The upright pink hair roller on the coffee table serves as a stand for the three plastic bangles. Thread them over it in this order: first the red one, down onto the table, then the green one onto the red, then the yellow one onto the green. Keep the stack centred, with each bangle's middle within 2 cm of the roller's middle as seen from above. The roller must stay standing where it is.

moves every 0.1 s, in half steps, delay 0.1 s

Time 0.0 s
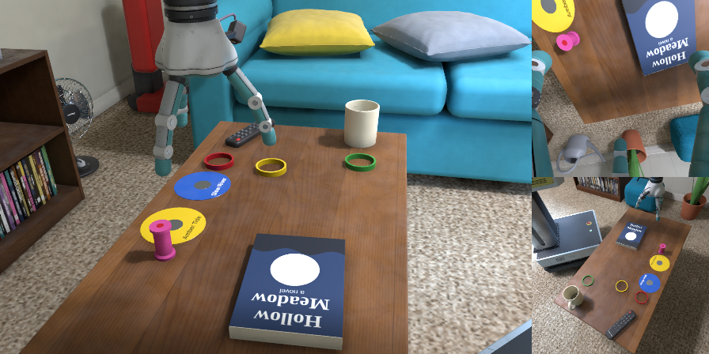C529 R479564389500600500552500414142t500418647i571541647m429541647e504503385

hold
R500500506500508500500t500504500i497498500m503498500
R500500515502522501500t500507500i494497500m506497500
R497500524503542503500t500510500i492495500m508495500
R497500532503558503500t500510500i491495500m509495500
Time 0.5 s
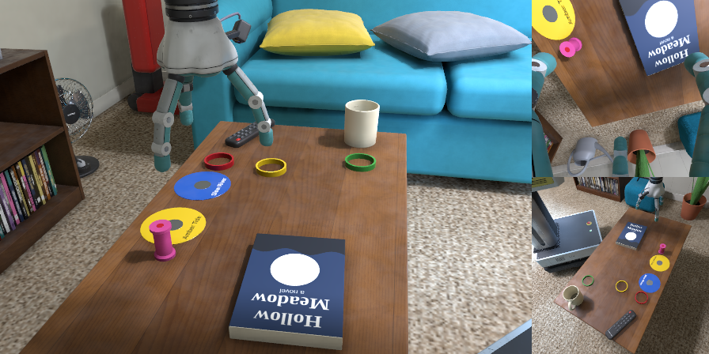C529 R478564392499600501537502407133t500425647i565537647m435537647e504503386

R495500538503566503500t500509500i491495500m509495500
R492500541505568504500t500506500i491495500m509495500
R491500543505568506500t500505500i491495500m509495500
R491500543505568506500t500505500i497498500m503498500
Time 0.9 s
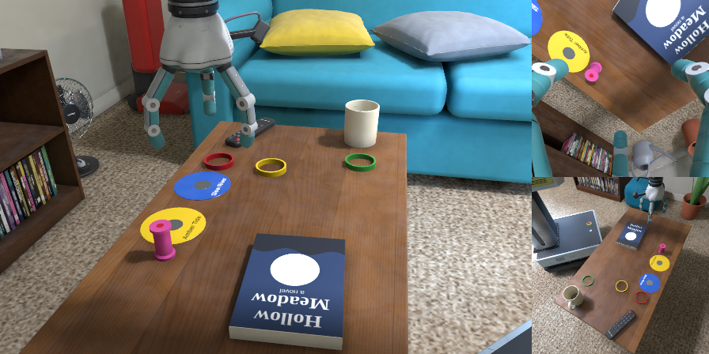C529 R477564401497600505488505401110t500435647i554531647m446531647e503503392

R489498545504570507500t500506500i497498500m503498500
R487500546502570507500t500501500i494496500m506496500
R486498548502568507500t500513500i477487498m523487498
R483498549504568509500t500499500i500500499m500500499
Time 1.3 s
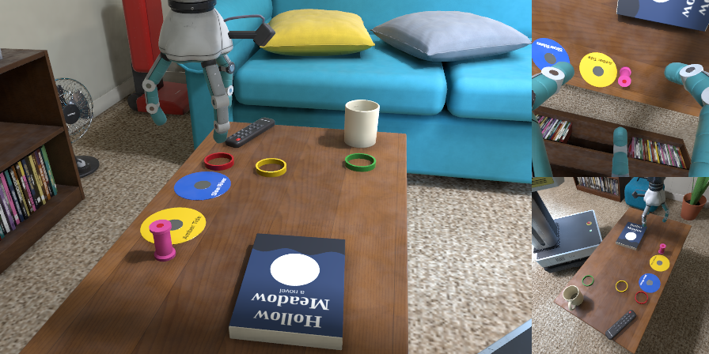C529 R474564411496600509440505420092t500442647i545526647m455526647e501503399

R485498552504568509500t500500499i506503500m494503500
R486498554502568509500
R484498556501568511500i505503500m495503500
R483498558501568511500
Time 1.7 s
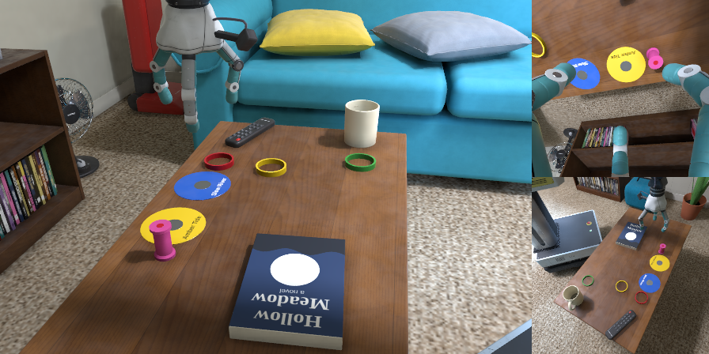C529 R471564422494599513409500459099t500442646i550528647m450528647e499503407

R485498558501568511500
R485498560500568513500
R486498563502568513500
R488498563502568513500
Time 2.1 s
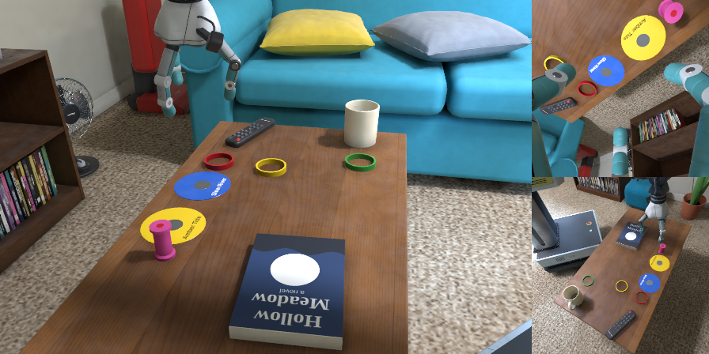C529 R468563436493598516401491509100t500442646i550529647m450529647e496503417

R489498566500568515500
R491498568499568516500
R491498566499566516500
R493496567499566516500
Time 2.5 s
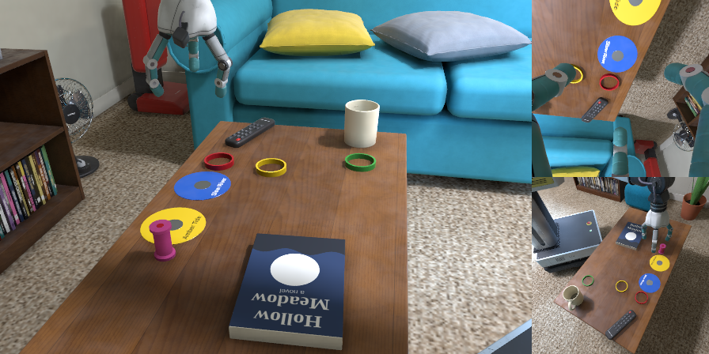C529 R466563450491598520419481555100t500442646i550529647m450529647e495503428

R494496569499566516500
R498496570499568516500
R499496568499568518500
R501496569498566520500
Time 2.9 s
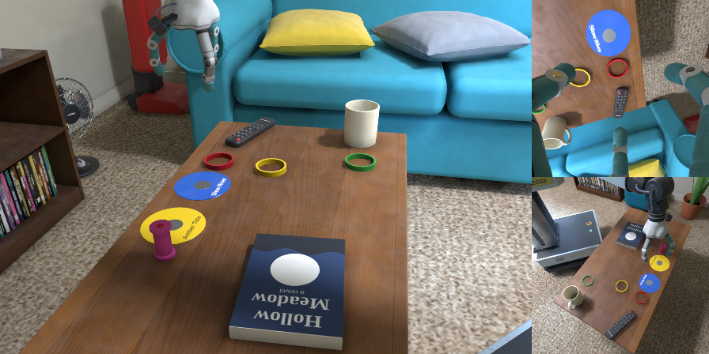C529 R465562465489596524458474587100t500442646i550529647m450529647e494503439

R503496570498566520500
R505496570498566520500
R508496567496566520500
R509496567496566520500
